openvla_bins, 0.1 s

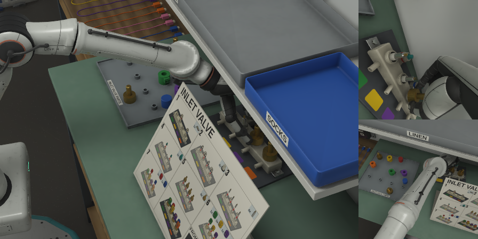R 206 37 1526, 36 92 15, 85 -39 36, 15, tips 21 40 176, 21 90 178, 9 62 94, -14 58 83, -30 58 75. Base. Camera 1130, -3 -74 -68

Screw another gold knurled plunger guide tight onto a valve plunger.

128 128 129 130 138 137 0 128 128 128 128 128 128 128 128 128 128 128 128 128 128 128 128 128 128
